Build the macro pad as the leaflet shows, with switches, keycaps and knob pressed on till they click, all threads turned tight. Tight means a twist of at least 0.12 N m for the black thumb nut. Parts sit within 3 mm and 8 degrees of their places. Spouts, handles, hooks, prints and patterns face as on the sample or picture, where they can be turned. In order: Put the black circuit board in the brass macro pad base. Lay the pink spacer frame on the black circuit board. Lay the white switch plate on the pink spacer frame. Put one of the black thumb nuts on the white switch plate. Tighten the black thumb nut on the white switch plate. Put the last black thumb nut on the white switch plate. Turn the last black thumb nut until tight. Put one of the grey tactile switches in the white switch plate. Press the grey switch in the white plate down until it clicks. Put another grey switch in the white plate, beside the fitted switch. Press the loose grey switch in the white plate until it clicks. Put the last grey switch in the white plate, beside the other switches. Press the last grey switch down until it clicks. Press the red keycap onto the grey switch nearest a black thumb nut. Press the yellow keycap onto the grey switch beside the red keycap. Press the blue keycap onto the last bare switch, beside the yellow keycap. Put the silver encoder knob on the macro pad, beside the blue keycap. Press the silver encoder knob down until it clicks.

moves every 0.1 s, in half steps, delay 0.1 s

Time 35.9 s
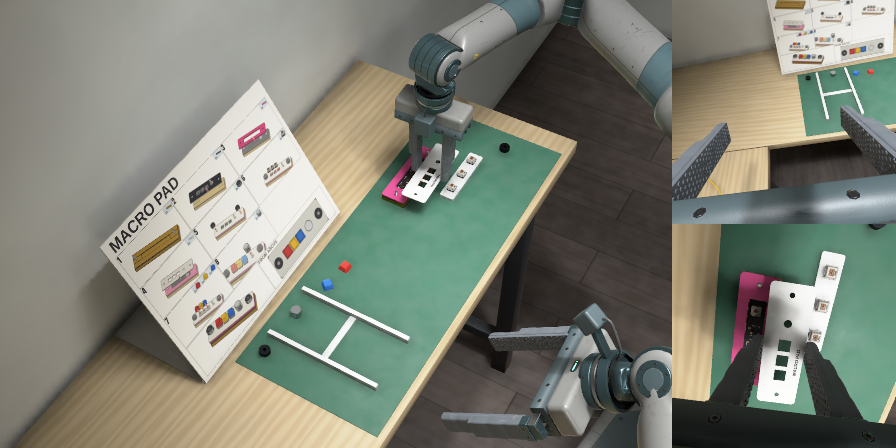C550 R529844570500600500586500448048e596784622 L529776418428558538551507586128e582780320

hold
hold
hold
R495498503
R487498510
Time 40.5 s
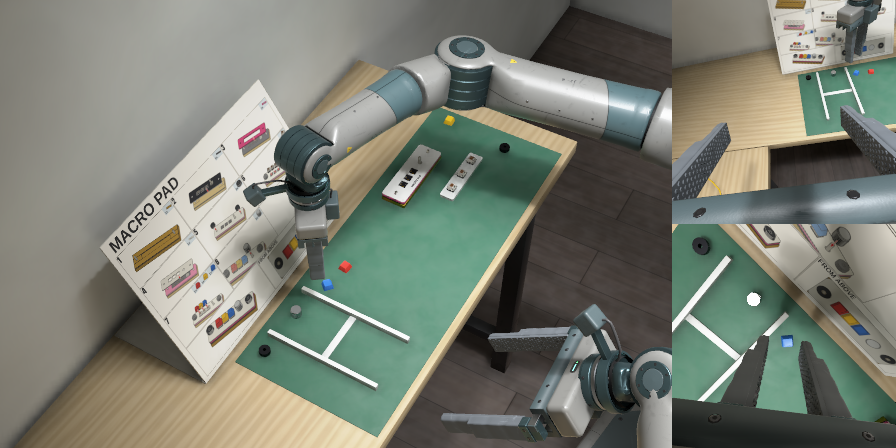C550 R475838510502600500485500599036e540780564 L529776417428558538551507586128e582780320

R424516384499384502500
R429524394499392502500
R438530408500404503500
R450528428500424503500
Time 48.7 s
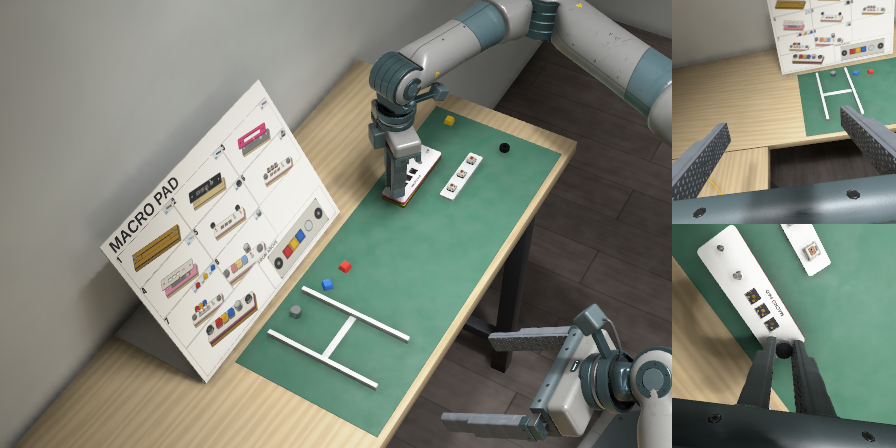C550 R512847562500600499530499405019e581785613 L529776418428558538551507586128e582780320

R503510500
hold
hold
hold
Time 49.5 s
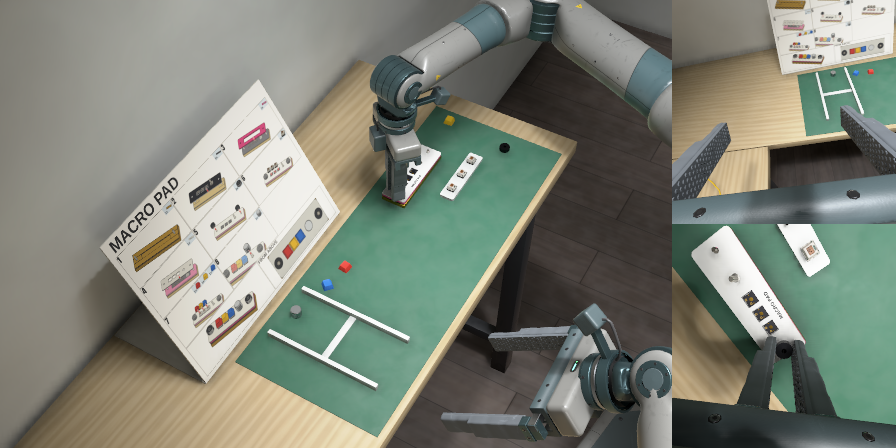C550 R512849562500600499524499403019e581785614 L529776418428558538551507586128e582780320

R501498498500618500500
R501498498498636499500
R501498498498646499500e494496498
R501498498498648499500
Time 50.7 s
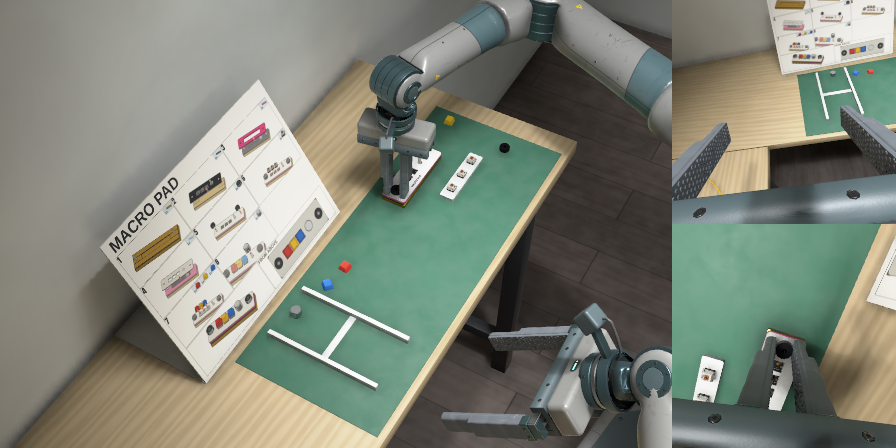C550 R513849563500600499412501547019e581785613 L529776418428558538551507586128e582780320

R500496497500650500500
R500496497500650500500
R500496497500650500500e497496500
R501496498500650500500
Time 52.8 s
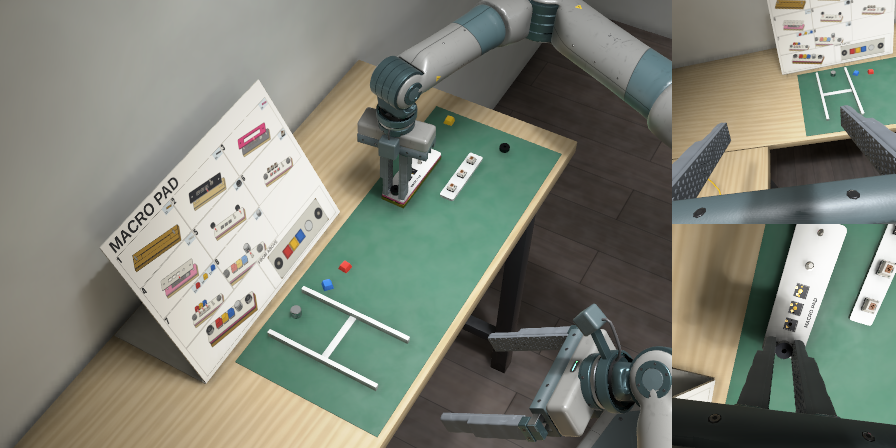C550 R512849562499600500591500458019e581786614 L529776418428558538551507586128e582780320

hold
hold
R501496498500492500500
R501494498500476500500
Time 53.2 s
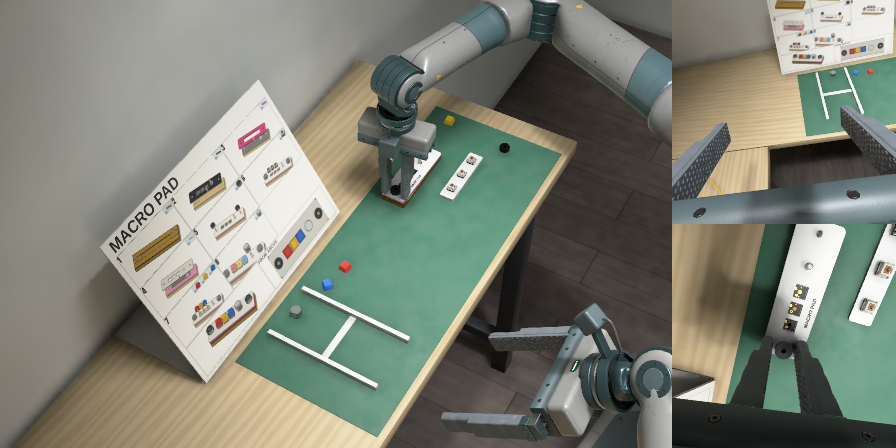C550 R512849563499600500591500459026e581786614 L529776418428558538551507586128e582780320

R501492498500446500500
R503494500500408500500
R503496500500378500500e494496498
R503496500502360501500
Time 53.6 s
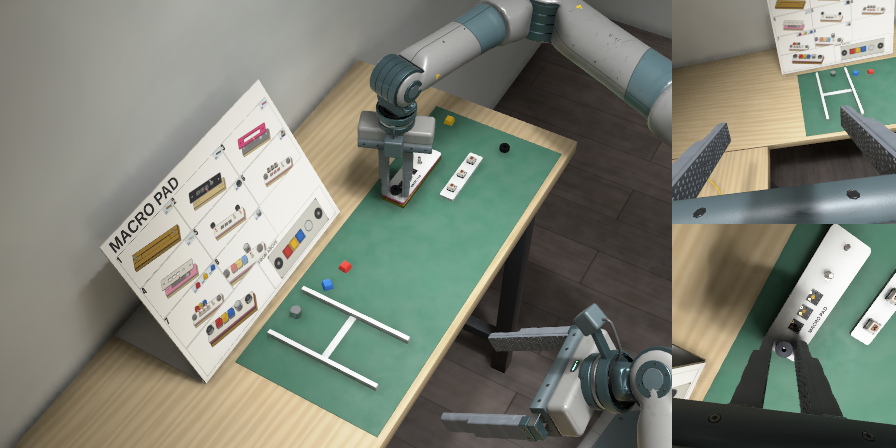C550 R512848562500600499600500491026e581786613 L529776418428558538551507586128e582780320

R501496498502354501500
R501498498502350501500
R501498498500350500500
R503498500500350500500e496496499
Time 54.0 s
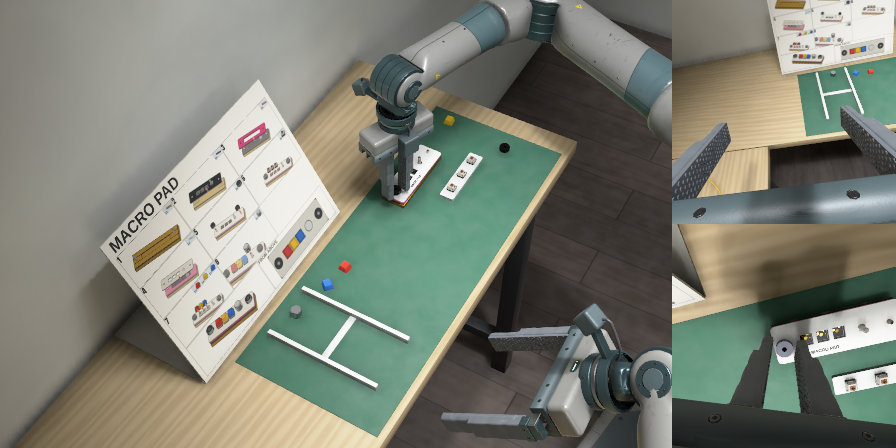C550 R512848562500600500575500566026e581785613 L529776418428558538551507586128e582780320

R503498500500350500500
R503496500500350503500
R503498500500350503500
R500498500499350502500
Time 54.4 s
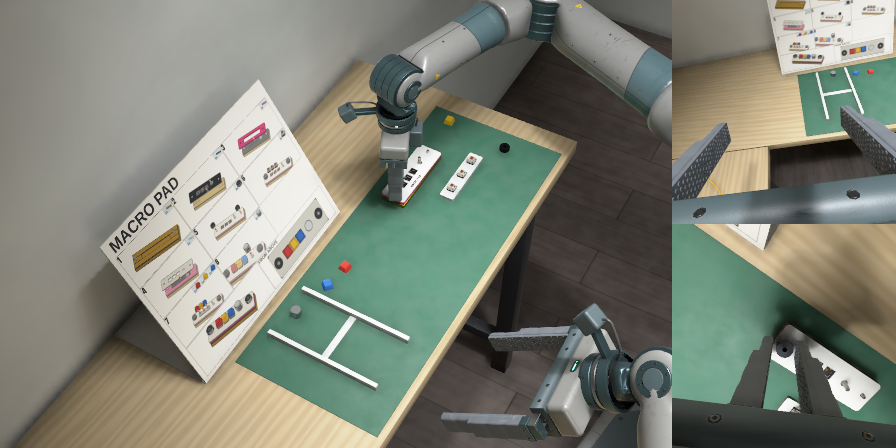C550 R512848562500600500501500600026e581785613 L529776418428558538551507586128e582780320

R501498498500350500500
R501498498500350500500e494496498
R501498498502350501500
R503496500502350501500
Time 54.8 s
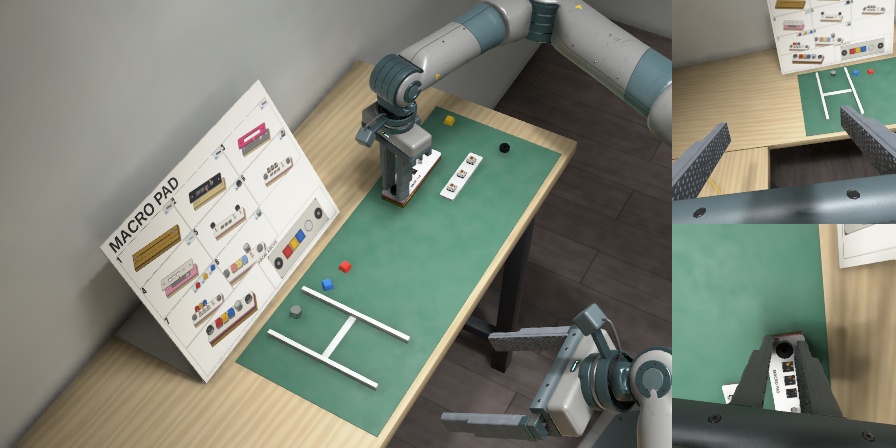C550 R512848562500600499427500568026e581786613 L529776418428558538551507586128e582780320

R503498500502350501500
R503498500500350500500
R503498500500350500500
R501498498500350500500e496496499
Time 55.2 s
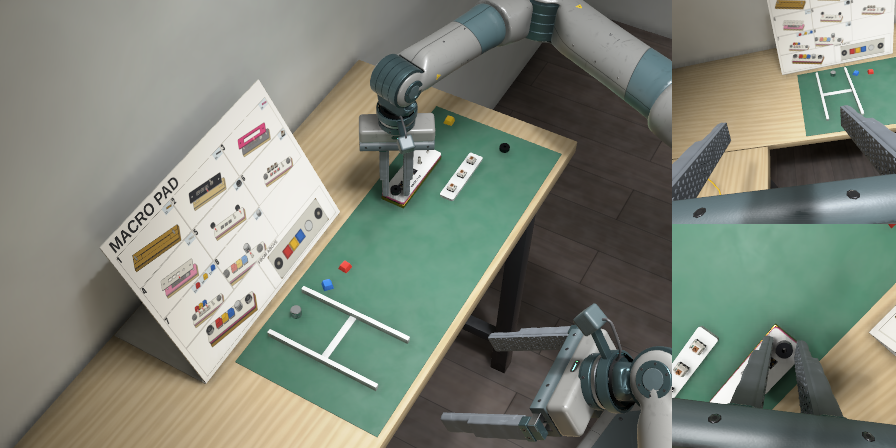C550 R512848562500600500400500491026e581785613 L529776418428558538551507586128e582780320

R501498498500350500500
R500496500502350501500
R503498500502350501500
R503498500502350501500
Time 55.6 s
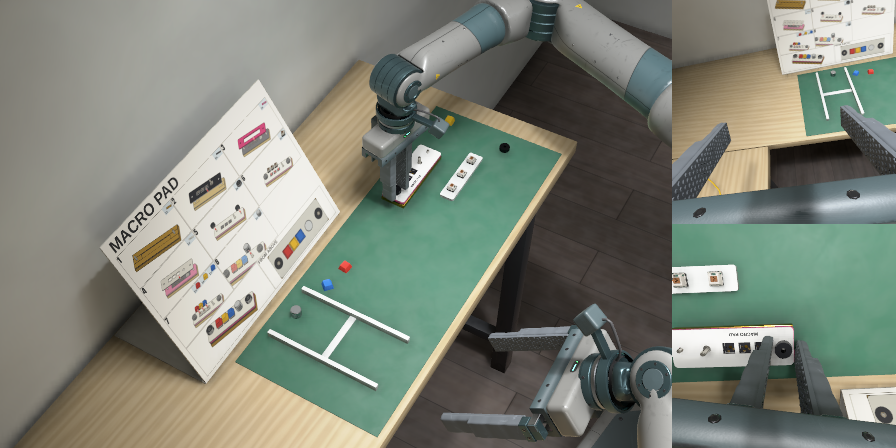C550 R512848562500600500440500420026e581785613 L529776418428558538551507586128e582780320

R503498500500358500500
R501498498500374500500
R501498498500404500500e494496498
R501498498500442500500
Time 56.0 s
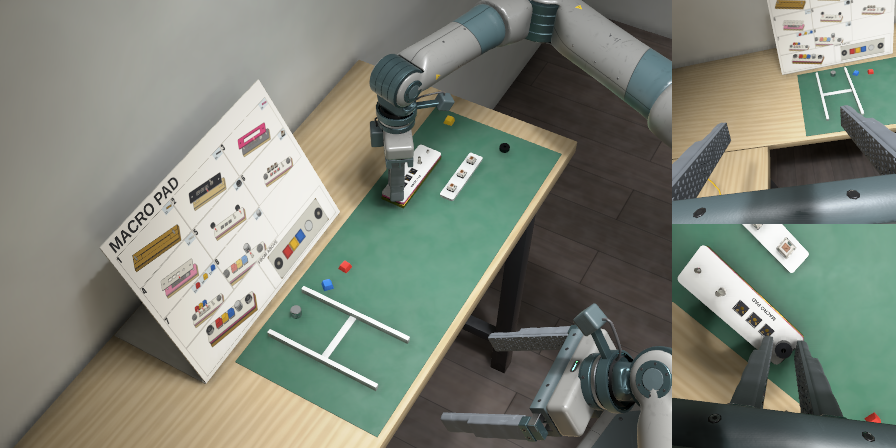C550 R512848562500600499512499401026e581786613 L529776418428558538551507586128e582780320

hold
hold
R502496501502498501488
hold
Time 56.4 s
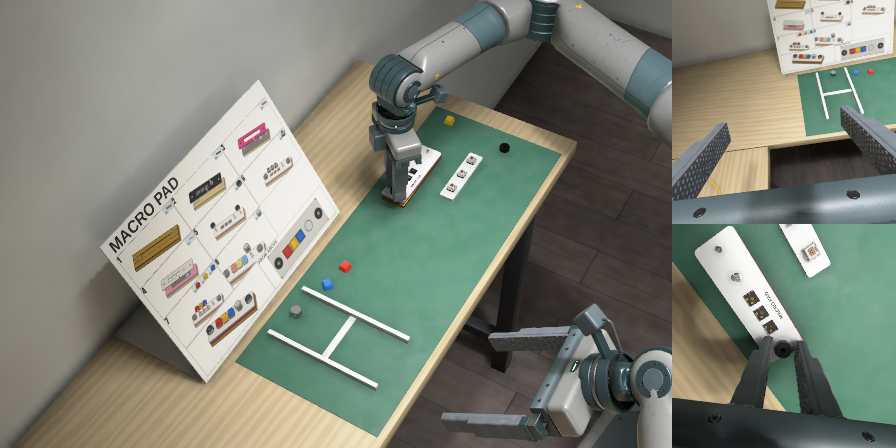C550 R512848562500600499530499405026e581785613 L529776418428558538551507586128e582780320

hold
hold
R501496498500514500500
R501496498500536500494
R501496498500568500500
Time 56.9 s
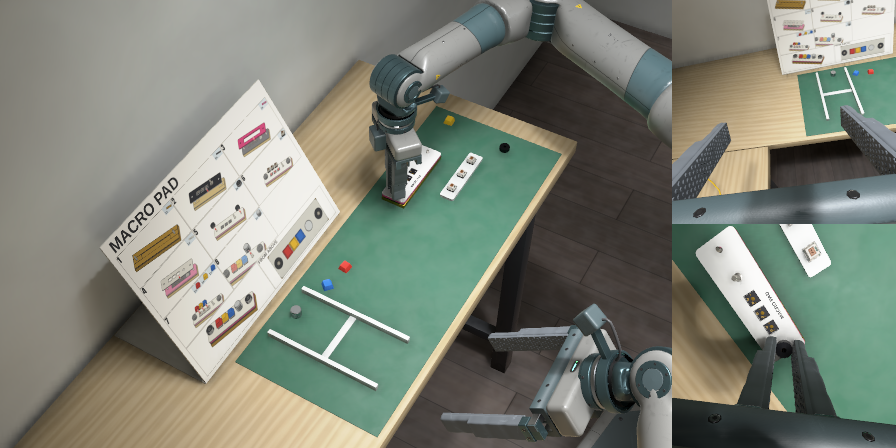C550 R512848562500600500529500404019e581785613 L529776418428558538551507586128e582780320

R501496498500602500500
R501496498500628500500
R503496500500642500500
R503496500500648500500e497494500
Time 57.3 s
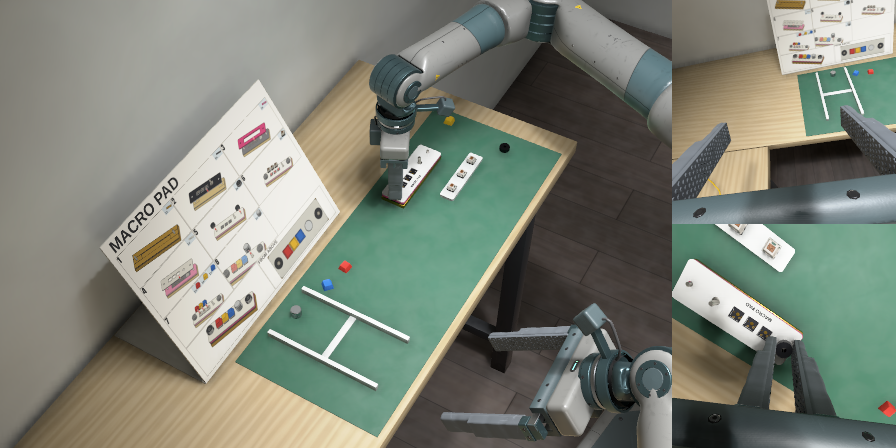C550 R512848562500600500481500402019e581786613 L529776418428558538551507586128e582780320

R503496500499650502500
R503496500500650500500
R503496500500650500500
R501496498500650500500
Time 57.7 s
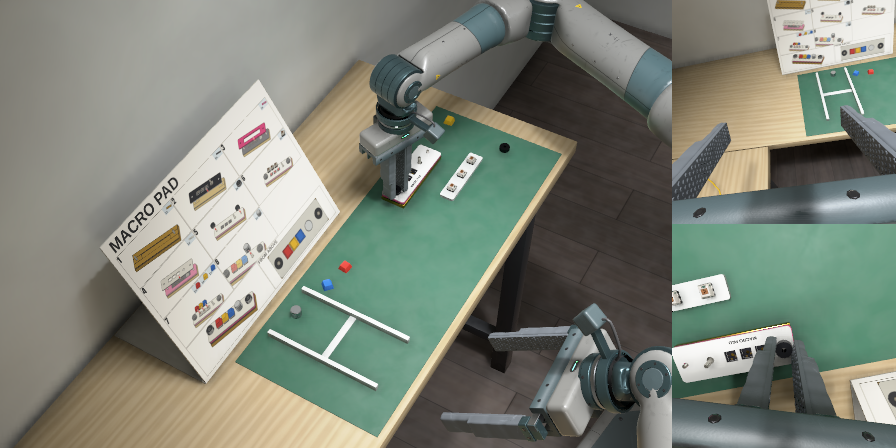C550 R512848562500600500415500448019e581785613 L529776418428558538551507586128e582780320

R501496498500650500500
R501496498500650500500e497496500
R501496498499650502500
R503496500499650502500
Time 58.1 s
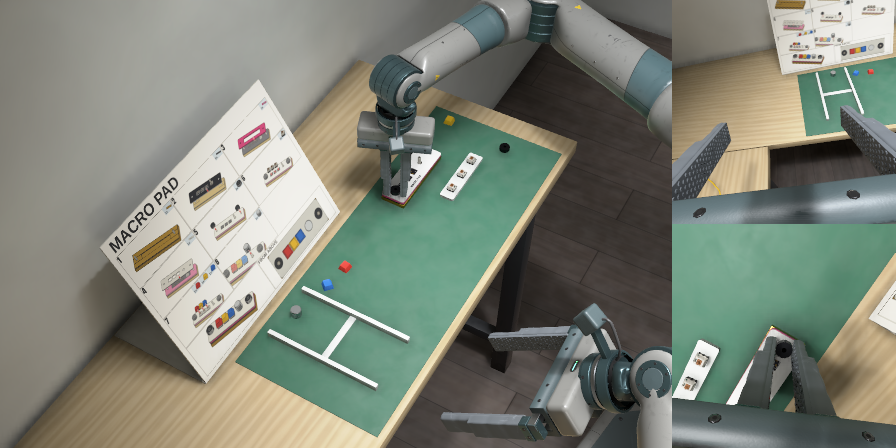C550 R512848562500600500404500528019e580786613 L529776418428558538551507586128e582780320

R503496500500650500500
R503496500498650499500
R503496500498650499500e496496499
R503496500500650500500
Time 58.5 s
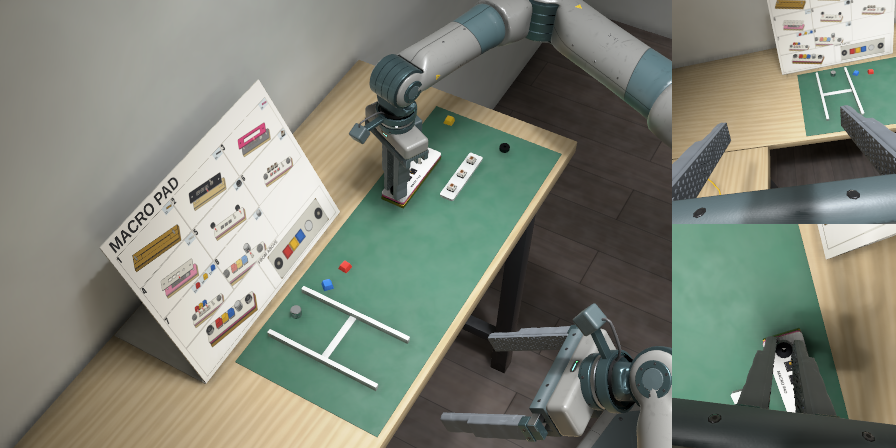C550 R512848562500600500457500590019e581786613 L529776418428558538551507586128e582780320

R503496500500650500500
R503496500500650500500
R501496498500650500500
R501496498500650500500
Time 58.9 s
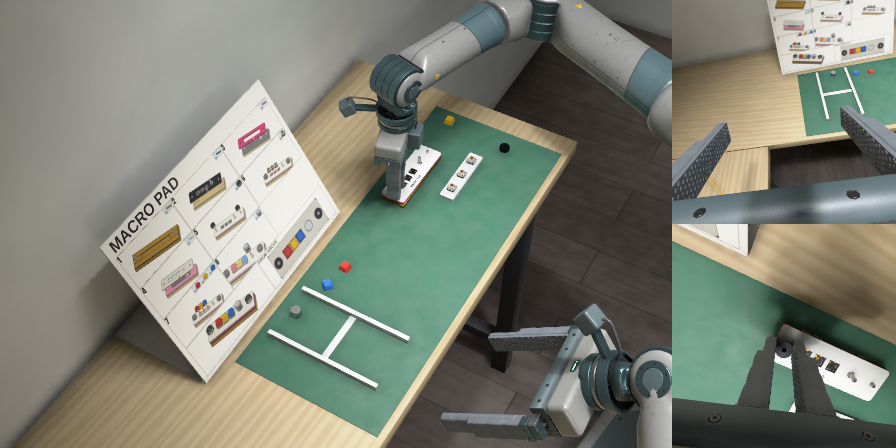C550 R512848562500600500538501593019e581785614 L529776418428558538551507586128e582780320

R503496500500650500500e496496499
R503496500498650499500
R503496500498650499500
R503496500498638499500
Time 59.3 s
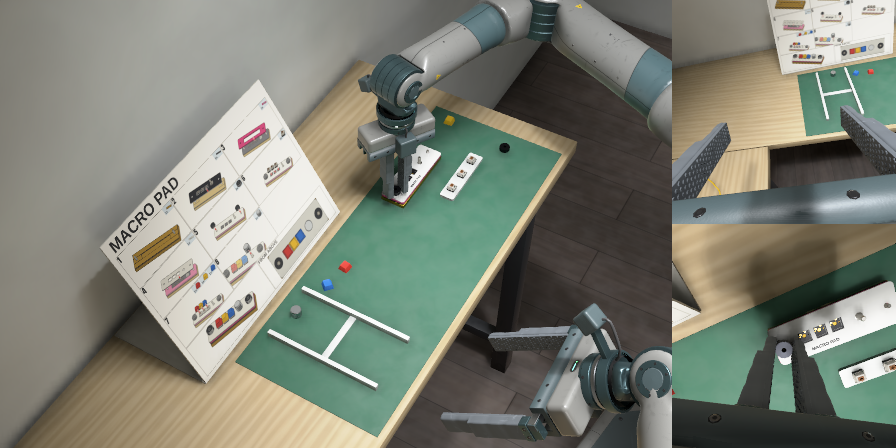C550 R512848562499600500594501534019e581785614 L529776418428558538551507586128e582780320

R503496500500616500500
R503496500501582498500
R503496500501548498500
hold
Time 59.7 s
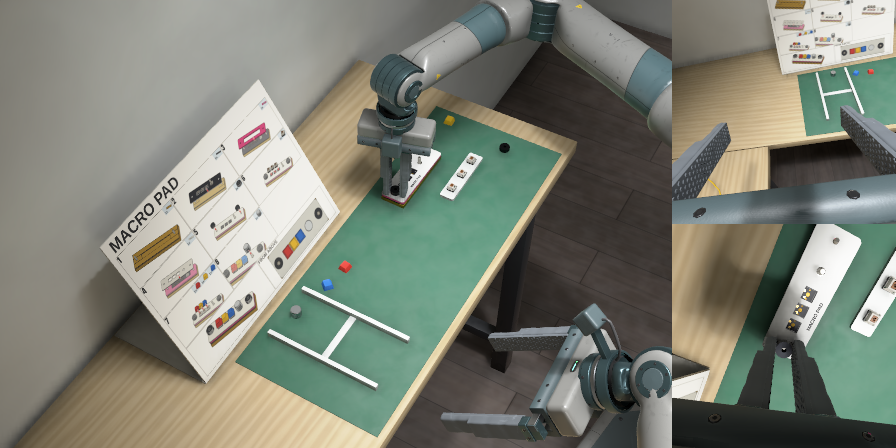C550 R512848562499600499594500467019e581786614 L529776418428558538551507586128e582780320

hold
hold
R503496500500500500500
R503496500500500500510
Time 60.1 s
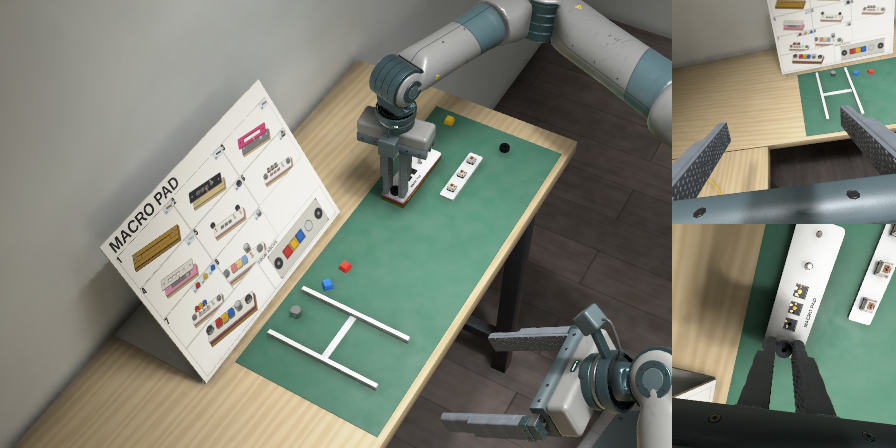C550 R512848562500600500591500458019e581786613 L529776418428558538551507586128e582780320

R503496500500500500507
hold
R501498498
R501498498500496500500
R501498498500484500500
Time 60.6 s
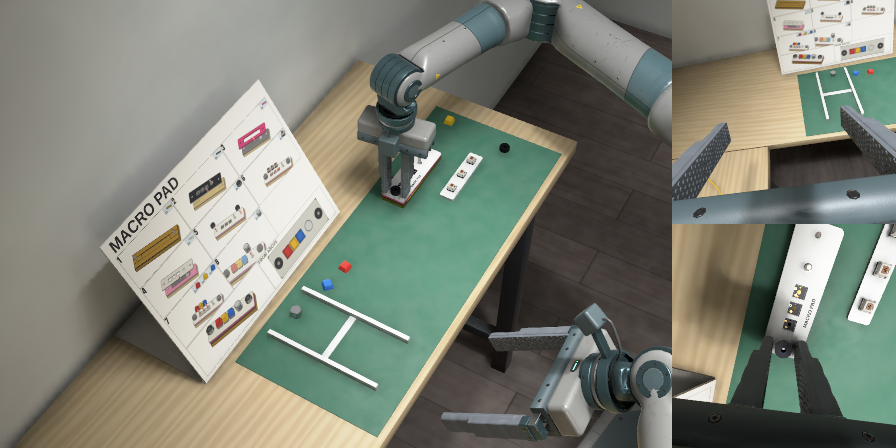C550 R512848563500600500591500458026e581786613 L529776418428558538551507586128e582780320

R501498498500464500500
R501498498500426500500e496494499
R501496498502392501500
R503496500500366503500
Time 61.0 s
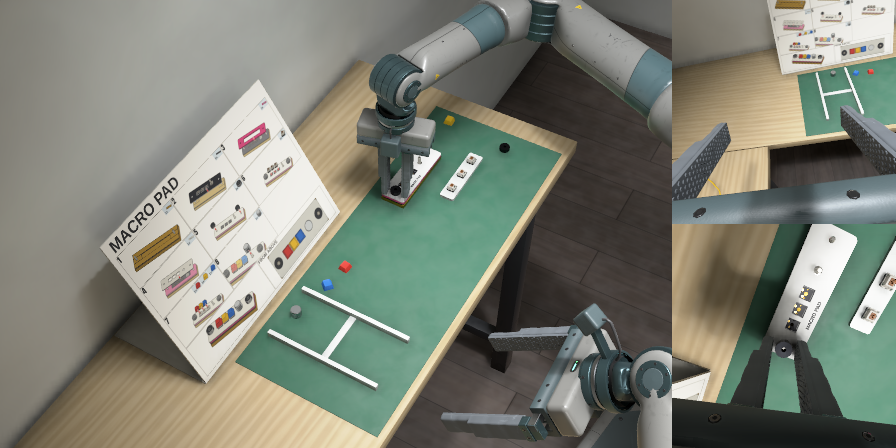C550 R512848562500600500597500475026e581786613 L529776418428558538551507586128e582780320

R503498500502356501500
R503498500500352500500
R501498498500350500500
R501498498500350500500e496496499
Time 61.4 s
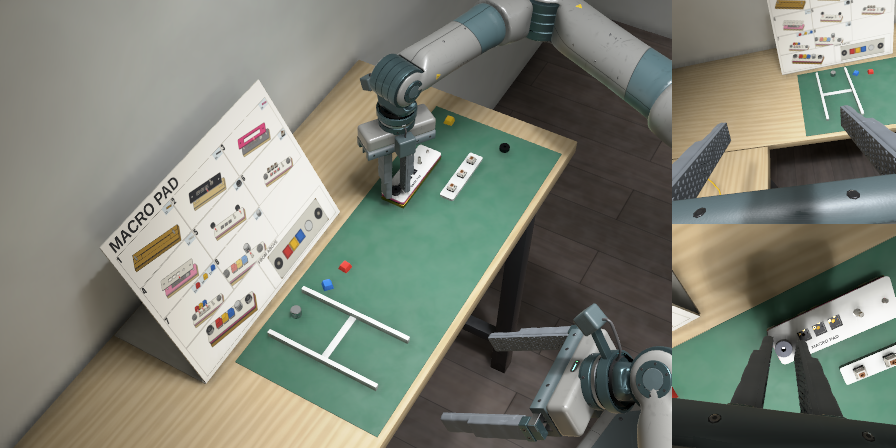C550 R512848562500600500587500549026e581785613 L529776418428558538551507586128e582780320

R501498498500350500500
R503496500500350503500
R503498500499350502500
R503498500499350502500
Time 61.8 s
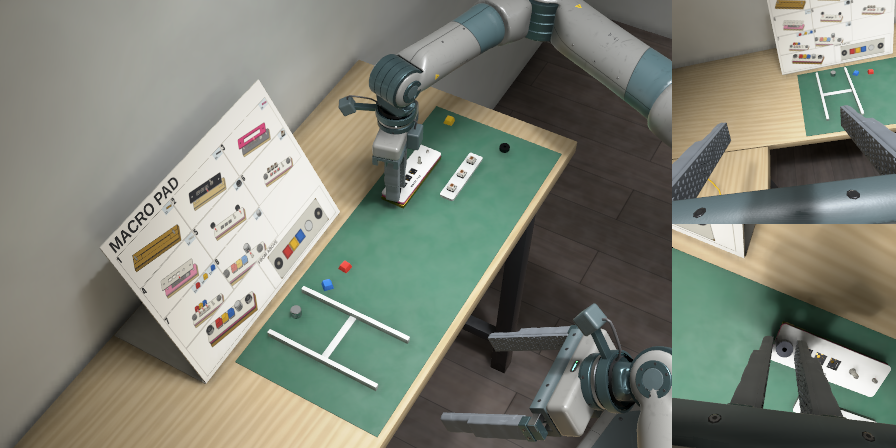C550 R512848562500600500522500598026e581785613 L529776418428558538551507586128e582780320

R503498500500350500500
R501498498502350501500e494496498
R501498498502350501500
R501496498502350501500
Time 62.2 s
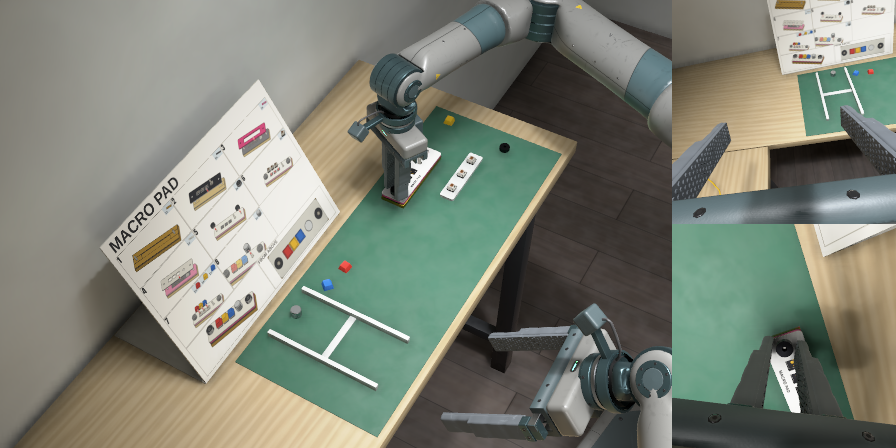C550 R512848562500600499442500582026e581786613 L529776418428558538551507586128e582780320

R503498500500350500500
R503498500500350500500
R503498500500350500500
R503498500500350500500e496496499
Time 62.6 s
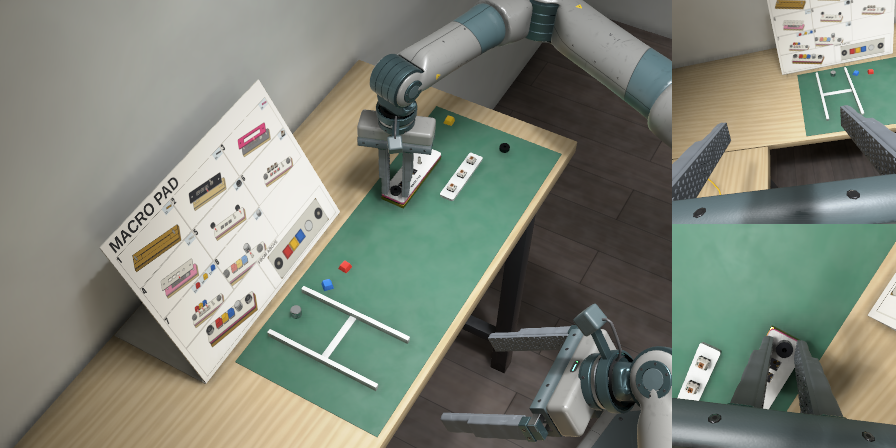C550 R512848562500600500401500512026e581785613 L529776418428558538551507586128e582780320

R500498500500350500500
R500496500502350501500
R501498498502350501500
R501498498502350501500
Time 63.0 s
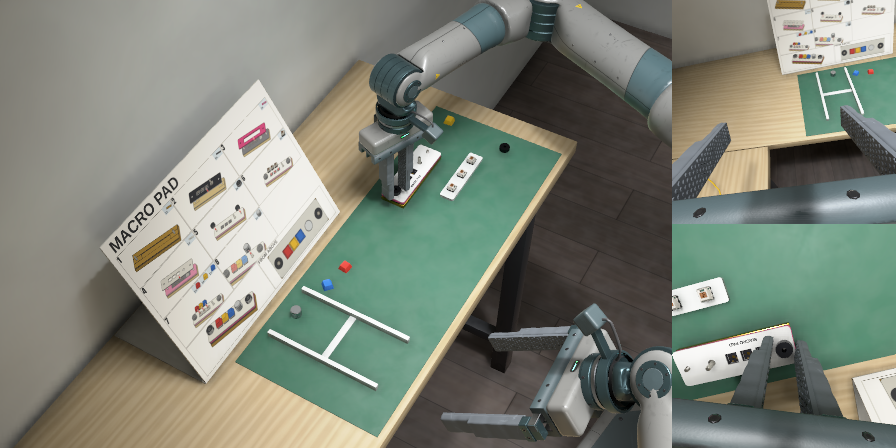C550 R512848562500600500425500434026e581785613 L529776418428558538551507586128e582780320

R503498500500352500500
R503498500500366500500e496496499
R503498500500386500500
R501496498500424500500
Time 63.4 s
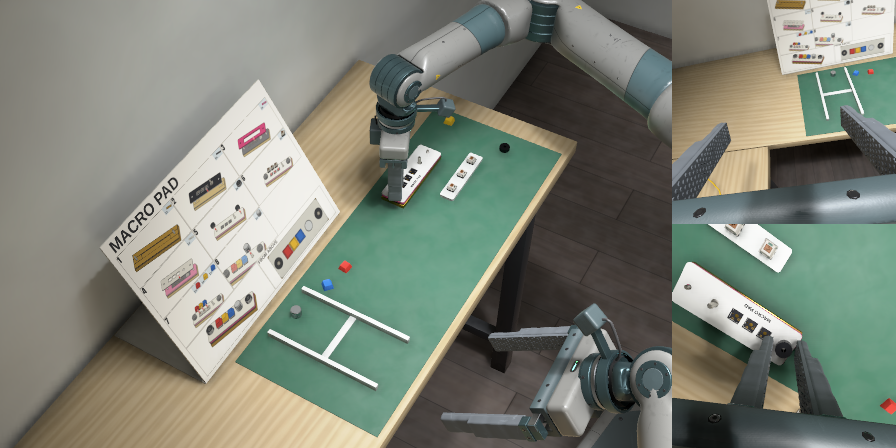C550 R512848562500600500497500400026e581786613 L529776418428558538551507586128e582780320

hold
hold
R503498500500496500488
hold
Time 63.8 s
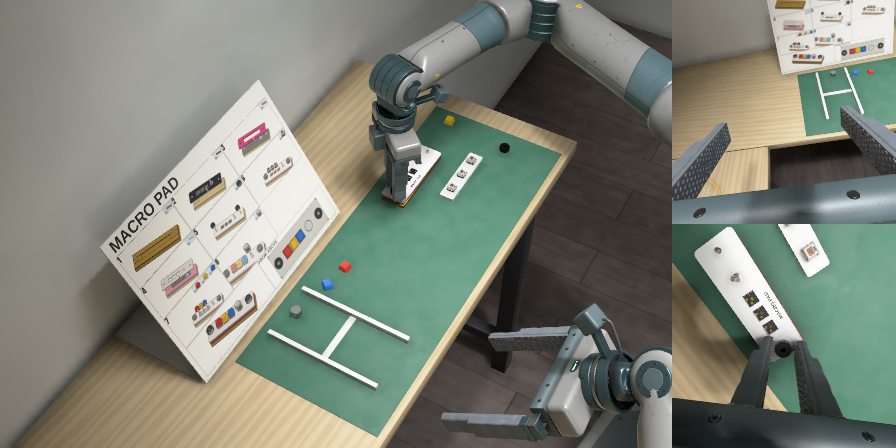C550 R512848562500600500529500404026e581785613 L529776418428558538551507586128e582780320

hold
hold
R503498500500504500500
R503498500500522500494
R503498500500550500500
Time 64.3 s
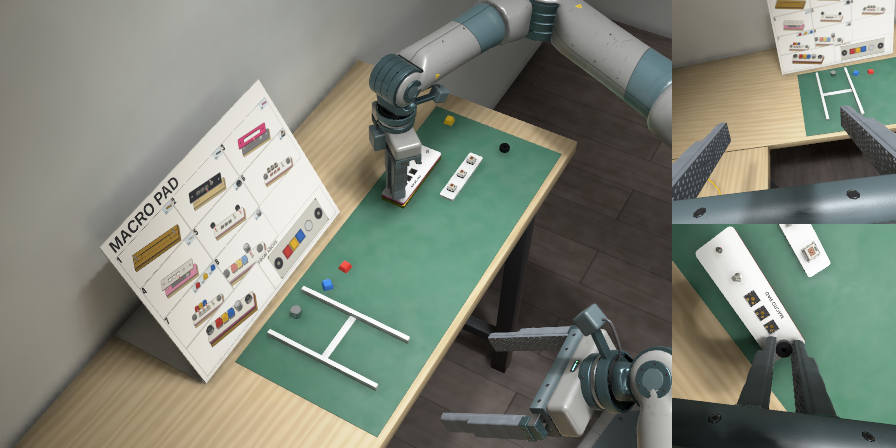C550 R512848562500600500529500404019e581785613 L529776418428558538551507586128e582780320

R503498500500586500500
R503498500500616500500
R503498500500636500500
R503498500500646500500e496496499
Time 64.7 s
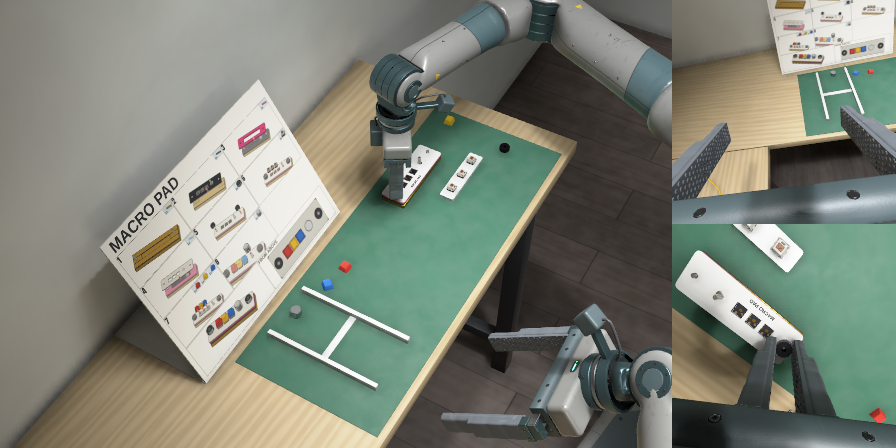C550 R512848562500600500490500400019e581785613 L529776418428558538551507586128e582780320

R503498500500650500500
R503498500500650500500
R503498500498650499500
R503498500498650499500
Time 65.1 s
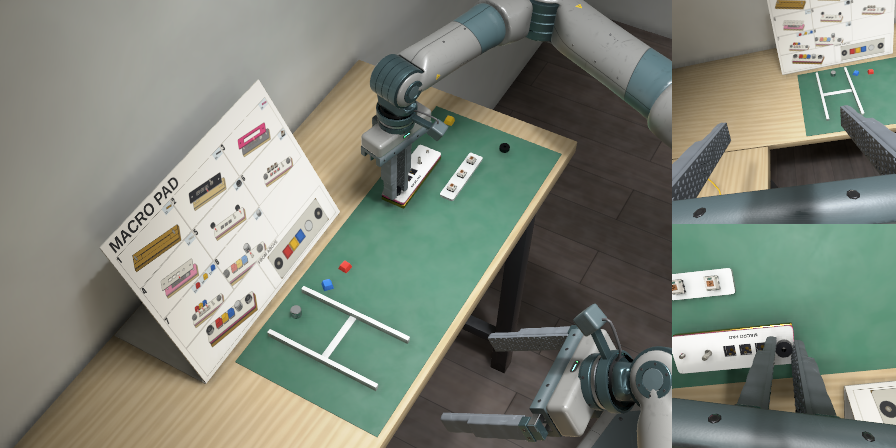C550 R512848562500600500421500439019e581785613 L529776417428558538551507586128e582780320

R503498500498650499500
R503498500500650500500e496496499
R503498500500650500500
R503498500500650500500
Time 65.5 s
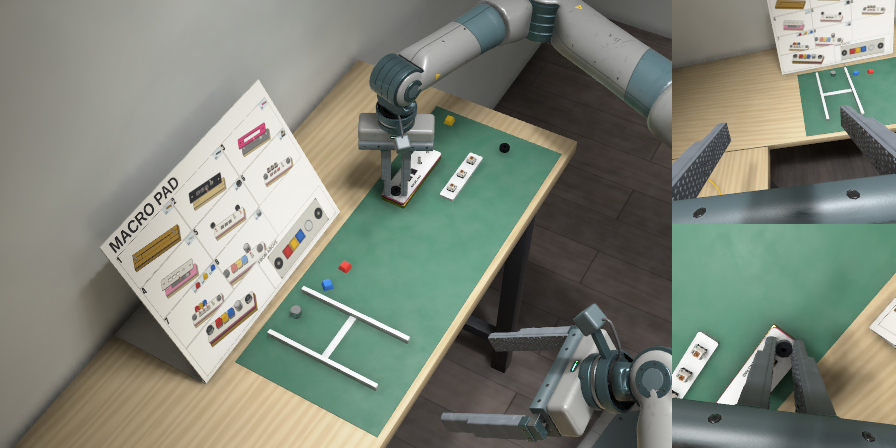C550 R512848562500600499402500518019e581786613 L529776418428558538551507586128e582780320

R503498500500650500500
R503498500500650500500
R503498500498650499500e494496498
R503498500498650499500
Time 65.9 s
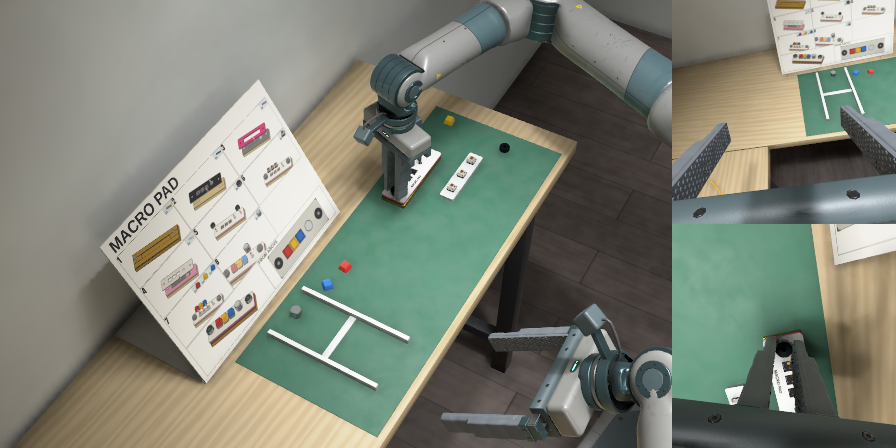C550 R512848562499600500447500585019e581786614 L529776418428558538551507586128e582780320

R503498500498650499500
R503498500498650499500
R503498500501650498500
R503496500501650498500
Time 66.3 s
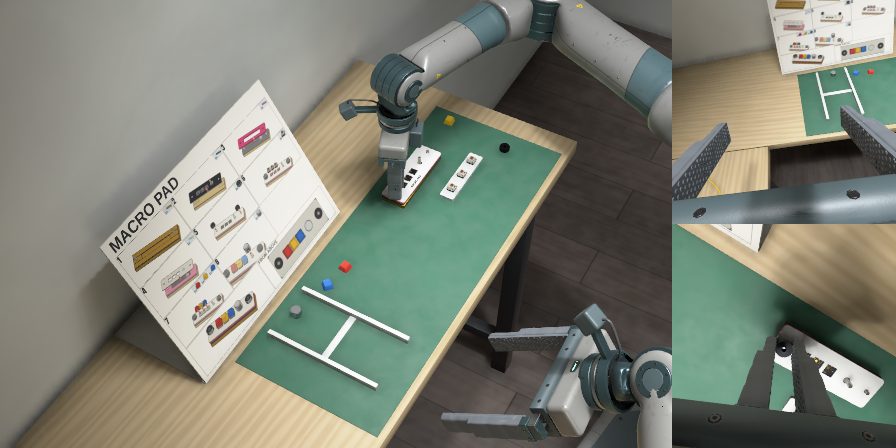C550 R512848562500600499528501596019e581785614 L529776418428558538551507586128e582780320

R503496500501650498500e494496498
R502496501500650500500
R502496501500650500500
R502496501500648500500
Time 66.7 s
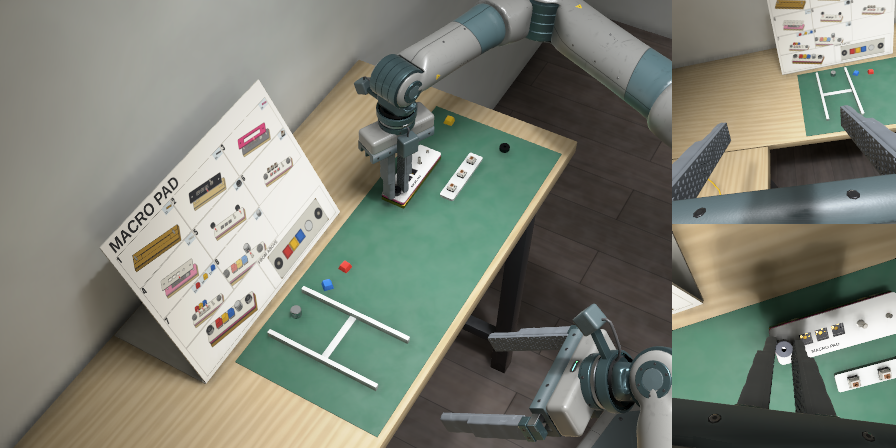C550 R512848562500600500590500544019e581785613 L529776418428558538551507586128e582780320

R503496500500628500500
R503496500500602500500
R503496500500564500500
hold
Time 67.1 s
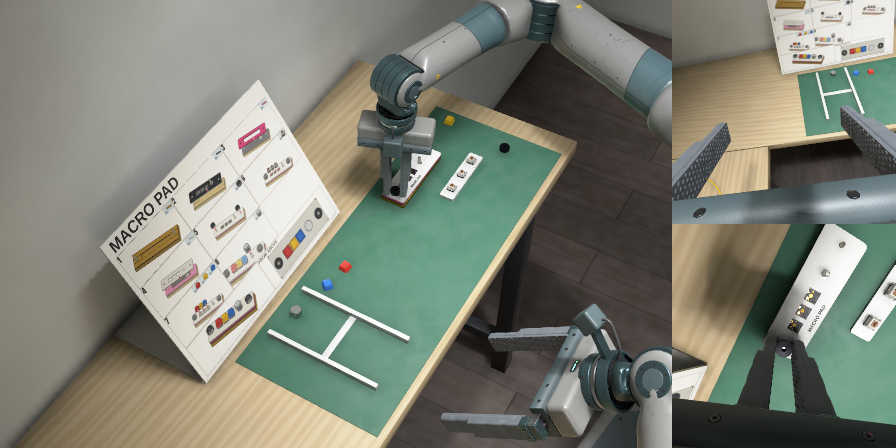C550 R512848562499600500596500472019e581786614 L529776418428558538551507586128e582780320

hold
hold
hold
hold
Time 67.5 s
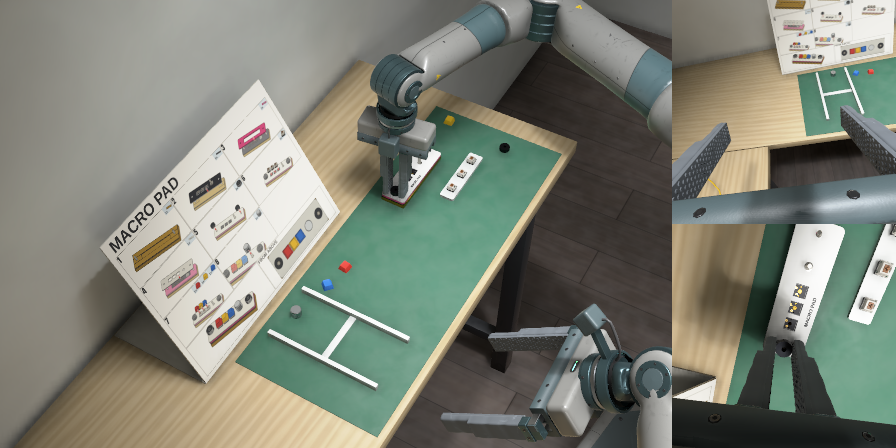C550 R512848562499600500591500458019e581786614 L529776418428558538551507586128e582780320

R503496500500500500510
R503496500500500500507
hold
hold
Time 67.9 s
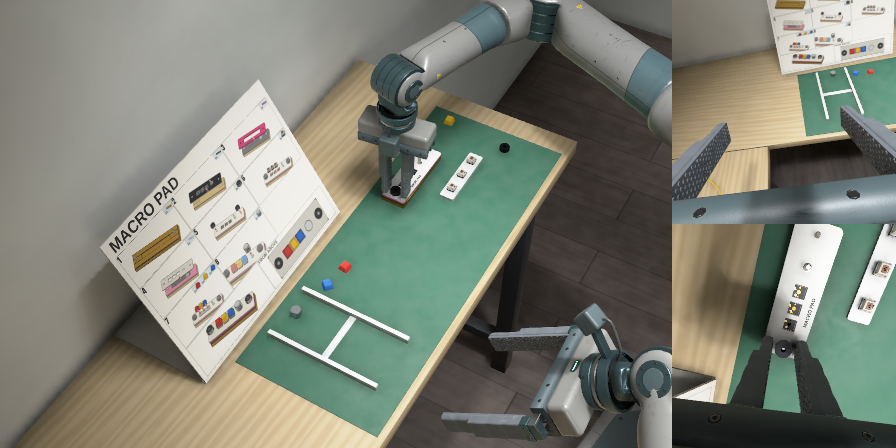C550 R512848563500600500591500458026e581786614 L529776418428558538551507586128e582780320

R501498498500490500500
R501500498500476500500e494494498
R501500498500444500500
R501500498500408500500
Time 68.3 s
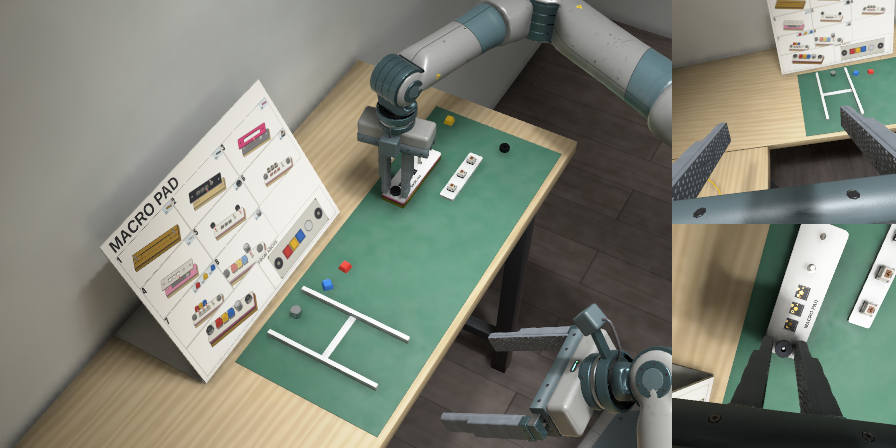C550 R512848562500600500594500465026e581786614 L529776418428558538551507586128e582780320

R503500500500376500500
R503498500502360501500
R503498500502354501500e496496499
R503498500502352501500
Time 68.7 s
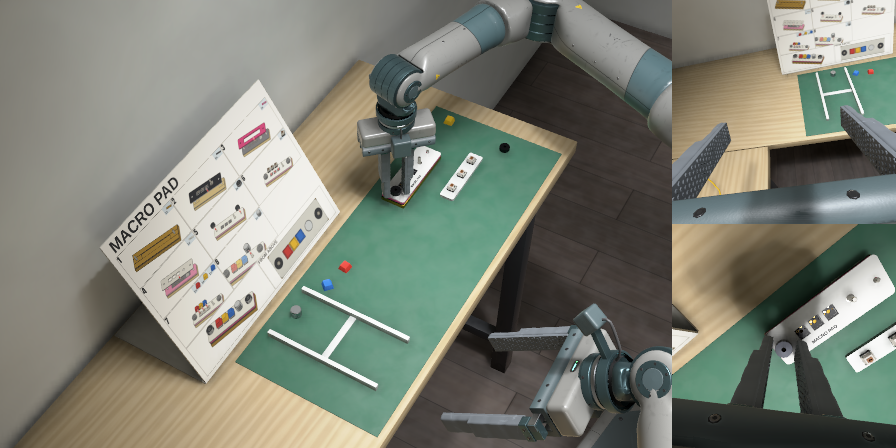C550 R512848562500600500595500530026e581786613 L529776418428558538551507586128e582780320

R501498498500350500500
R501498498500350500500
R501498498500350500500
R503498500499350502500
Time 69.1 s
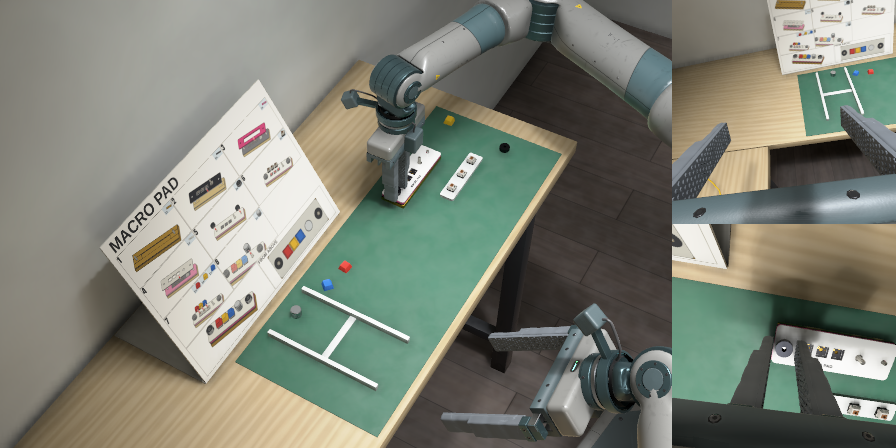C550 R512848562500600500542500591026e581785613 L529776418428558538551507586128e582780320

R503498500499350502500e497496500
R502496501500350500500
R500496500502350501500
R501498498502350501500
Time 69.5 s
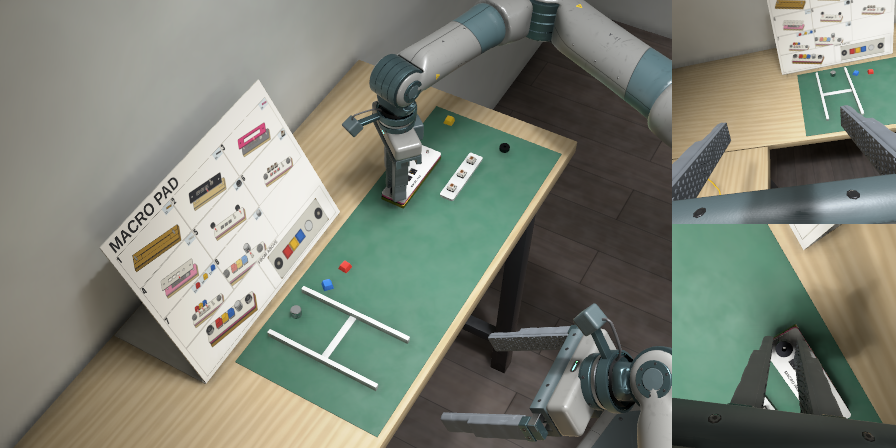C550 R512848562500600499461501592026e581785613 L529776418428558538551507586128e582780320

R501498498500350503500
R503498500500350500500
R503498500500350500500e496496499
R503498500500350500500
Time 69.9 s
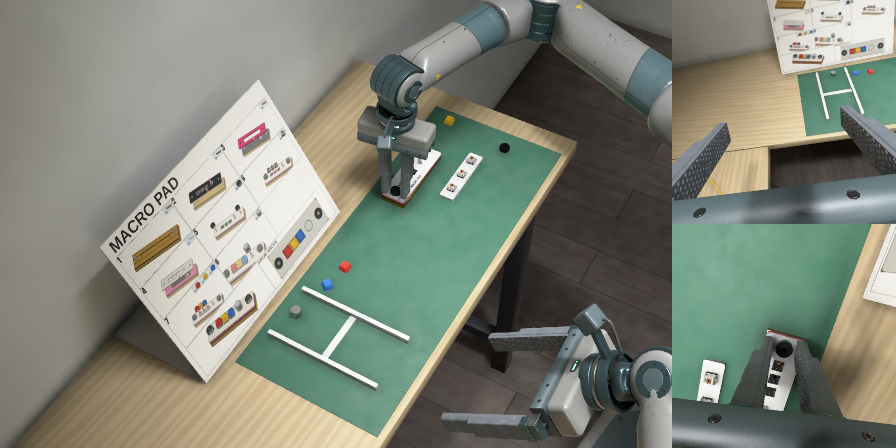C550 R512848562500600500405500533026e581786613 L529776418428558538551507586128e582780320

R501498498500350500500
R501498498500350500500
R501498498502350501500
R501498498502350501500
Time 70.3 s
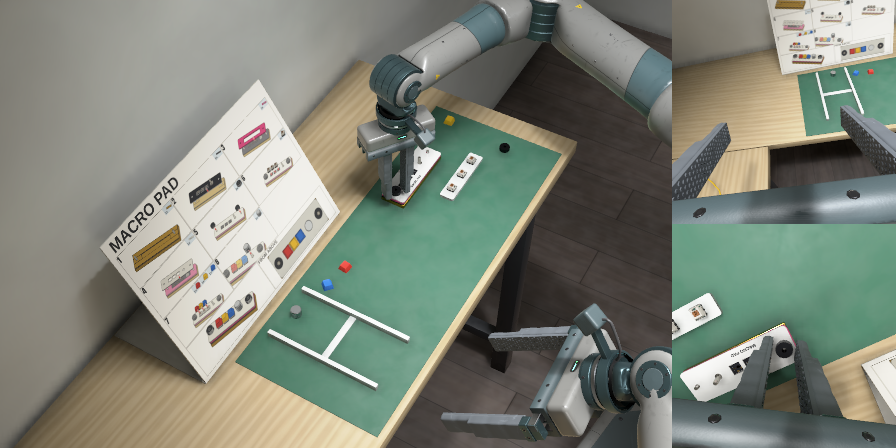C550 R512848562500600499413500451026e581785613 L529776418428558538551507586128e582780320

R503498500502350501500e496496499
R503496500500350500500
R503496500500358500500
R503498500500374500500
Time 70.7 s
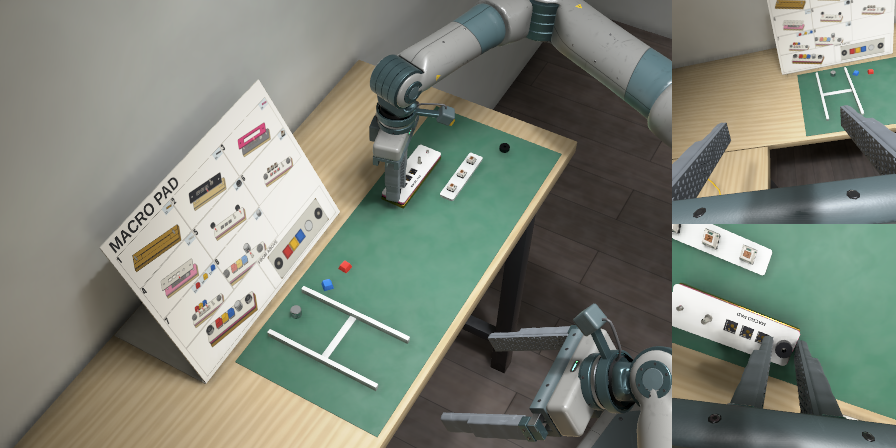C550 R512848562500600500477500403026e581785613 L529776418428558538551507586128e582780320

R500498500500404500500
R500498500500442500500
hold
R503498500
